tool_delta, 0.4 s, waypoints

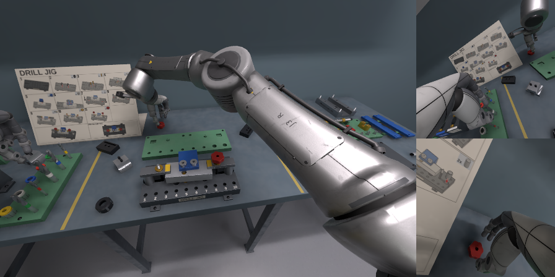R -219 412 608, 0 100 0, 20 0 98, 48, tips 13 19 134, 26 83 136, 7 83 135, -11 43 71. L -436 273 258, 0 100 0, 38 0 -93, 6, tips 16 -34 134, 17 -67 135, 7 -47 80, -11 -43 71. Base. Head -9 41. Camera 465, 0 66 75, 100 0 0

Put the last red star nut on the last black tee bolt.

R504501530500500500501t500499500i500500500m500500500r500500499 L500499500500500500499t500500499i500500500m500500500r500500500 B500500500 E501500
